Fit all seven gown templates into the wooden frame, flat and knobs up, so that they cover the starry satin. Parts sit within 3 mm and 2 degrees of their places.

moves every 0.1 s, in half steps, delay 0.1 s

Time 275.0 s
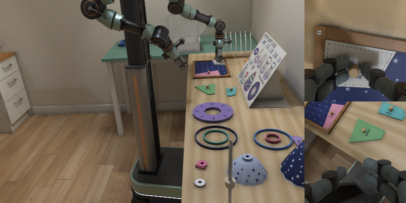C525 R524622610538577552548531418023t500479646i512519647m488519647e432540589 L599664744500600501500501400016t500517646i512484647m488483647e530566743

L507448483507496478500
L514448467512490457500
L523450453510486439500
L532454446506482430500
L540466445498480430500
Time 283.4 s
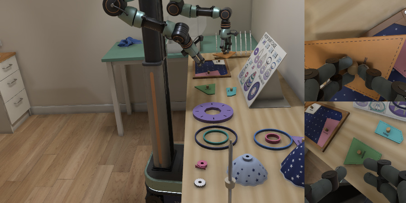C525 R547622617538576552549531418023t500479646i512519647m488519647e455540595 L596643714500600501425500434004t500511646i512488647m488492647e524567739

L387546494498570501500
L396554495499568503500
L409558497500562500500
L432554495500550500500
L456546495500532500500
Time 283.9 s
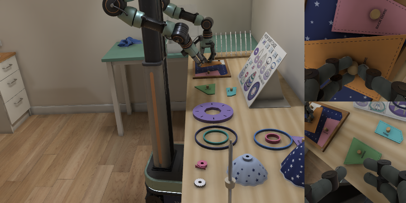C525 R546622617538576552549531418023t500479646i512519647m488519647e455540595 L571657713499600500401500485004t500511646i512488647m488492647e505560732

L480530497500518500500
hold
L500502500
hold
hold
hold
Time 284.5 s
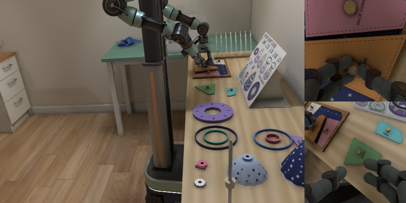C525 R546622617538576552549531418023t500479646i512519647m488519647e455540595 L568661713500600500400500493004t500511646i512488647m488492647e504560730

hold
hold
L504500501
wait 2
L500498500
hold
L499504496500498494500
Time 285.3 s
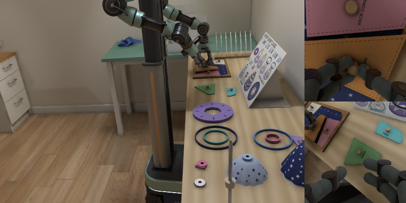C525 R547622617538576552549531418023t500479646i512519647m488519647e455540595 L569661713500600500400500493004t500511646i512488647m488492647e504560730

L495510493500496489500
L495514493
L497514497501500497500
L499510498
L499504496
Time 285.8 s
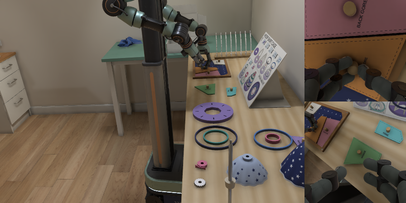C525 R546622617538576552549531418023t500479646i512519647m488519647e455540595 L568664712505600501400505491004t500511646i512488647m488492647e503560727

L498500494
L496500495
hold
L499502498
hold
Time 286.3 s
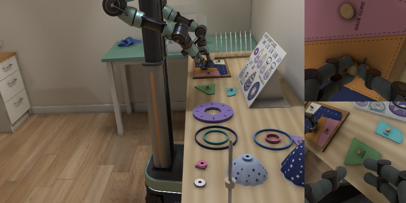C525 R547622617538576552549531418023t500479646i512519647m488519647e455540595 L567664711505600501400505491004t500511645i512488647m488492647e502560726

L500500500
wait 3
Lt500498499i500504498
Lt500499500i500501500m500501500
Lt500501500i500499500m500499500
Lt500502500i500498500m500498500
Lt500504500i500497500m500496500
Lt500505500i500496500m500495500
Li500497499m500492499
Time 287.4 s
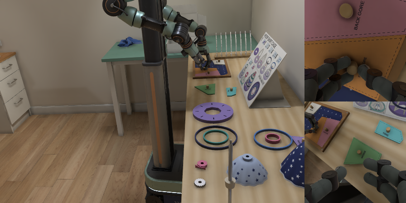C525 R546622617538576552549531418023t500479646i512519647m488519647e455540595 L567664711505600501400505491010t500514646i512484648m488489647e502560726

Li500499499m500494499
Li500501500m500497500
Li500502500
Lm500501500
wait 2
L502478499499498498500t500504500i500496500m500496500
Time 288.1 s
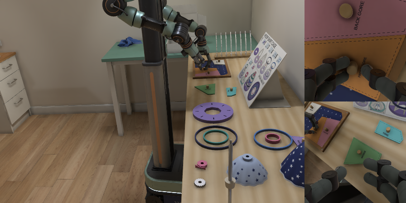C525 R546622617538576552549531418023t500479646i512519647m488519647e455540595 L567664711505600501400505491015t500517646i512484647m488484647e502560726

L506458498498492494500m500496500
L514452493492472484500
L527458486484452474500
L536462483478438468500
L543464482471432466500
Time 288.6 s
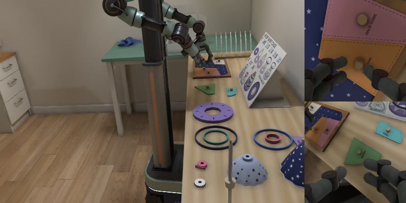C525 R546622617538576552549531418023t500479646i512519647m488519647e455540595 L571655709518598496407516467023t500521646i512480647m488480647e496553729

L546466481465430468500
L548470480460432472500
L554476478458432477500
L558482479453432483500
L565490479451434488500
